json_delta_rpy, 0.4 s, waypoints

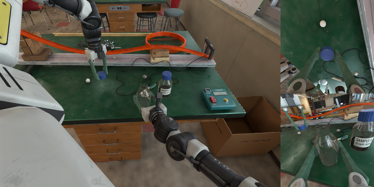R 564 396 54, 47 85 -25, 87 -48 0, 66. L 520 672 81, -1 0 -100, 100 9 -1, 45. Camera 163 55 586, 53 48 -69, 67 -74 0

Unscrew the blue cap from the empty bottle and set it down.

{"right": {"position": {"x": -0.7, "y": 0.0, "z": 0.0}, "rotation": {"roll": 0.0, "pitch": -0.4, "yaw": 0.0}, "grip": 0.46}, "left": {"position": {"x": -0.4, "y": -1.6, "z": -50.8}, "rotation": {"roll": 0.1, "pitch": -0.7, "yaw": 0.2}, "grip": 0.29}}
